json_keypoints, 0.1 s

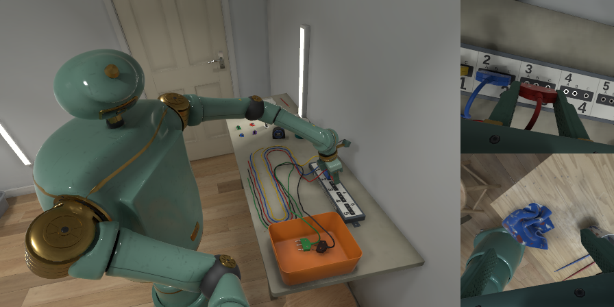R 387 -418 207, 0 0 -100, 0 -100 0, 110. L 576 429 76, 24 10 -97, 38 -93 -1, 44. Base. Camera 453 -424 839, -27 76 -59, 96 24 -14
{"right": {"points": [386.9, -418.2, 327.0, 386.9, -353.2, 207.0, 386.9, -483.2, 206.9]}, "left": {"points": [547.1, 416.7, 191.5, 587.8, 399.6, 75.4, 563.7, 458.8, 75.8]}, "base": [0.0, 0.0, 0.000]}

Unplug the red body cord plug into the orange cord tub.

{"right": {"points": [387.7, -417.9, 326.6, 387.7, -352.9, 206.6, 387.7, -482.9, 206.6]}, "left": {"points": [547.4, 416.4, 235.2, 584.6, 401.3, 118.9, 566.9, 452.2, 119.2]}, "base": [0.1, -0.1, 0.000]}
